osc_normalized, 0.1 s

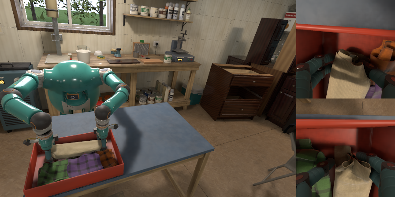R 630 -137 30, -18 -1 -98, -98 -4 18, 41, tips 0 -30 145, 12 28 147, -12 29 147. L 623 108 29, -18 -1 -98, 98 3 -18, 46, tips 0 34 145, 12 -29 147, -12 -29 147. Base. Camera 1323 4 689, -79 40 -46, 40 91 11

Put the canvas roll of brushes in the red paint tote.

[0.000, 0.000, 0.000, 0.000, 0.000, 0.000, 0.31, 0.000, 0.000, 0.000, 0.000, 0.000, 0.000, 0.000, 0.000, 0.000, 0.005, 0.000, 0.002, 0.000, 0.000, 0.000, 0.20, 0.000, -0.008, 0.001, 0.000, 0.018, 0.000, 0.000, 0.012, 0.000, 0.000, 0.000, 0.000]
